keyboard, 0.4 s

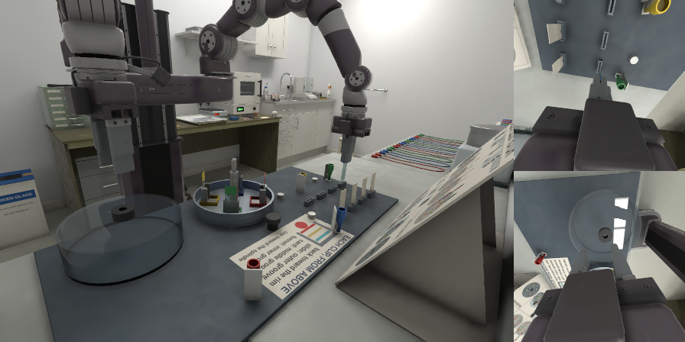R -225 128 384, 0 100 0, -79 0 61, 43. L 274 207 713, 0 100 0, -71 0 70, 0. Base. Camera 1129, 1 34 94, 100 -3 0

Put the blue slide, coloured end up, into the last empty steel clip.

L> a77 r51 s17 q32
